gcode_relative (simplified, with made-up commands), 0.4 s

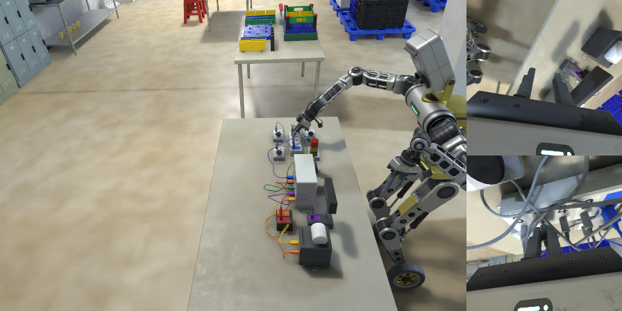R 638 -235 72, 58 -1 -81, 1 100 -1, 12. L 301 402 239, 31 5 -95, 89 33 31, 34. Base. Camera 785 1472 1208, 10 -79 -60, -99 -8 -7

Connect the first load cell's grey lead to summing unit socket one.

T1 G91 G1 X-0.9 Y-0.7 Z-8.7 A0.0 B-0.1 C0.0 S0.0
